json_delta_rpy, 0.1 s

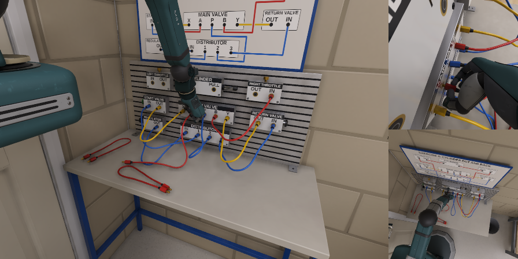R 682 12 165, 50 56 -66, 1 -77 -64, 4, tips 17 30 106, 19 55 108, 6 44 74. Camera -59 -391 466, 81 43 -39, 47 -88 2

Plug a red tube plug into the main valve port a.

{"arm": {"grip": 0.00, "thumb": {"thumb_x": 1.2, "thumb_y": 6.5, "thumb_z": -4.1}, "index": {"index_x": 1.1, "index_y": -6.7, "index_z": -5.0}}}
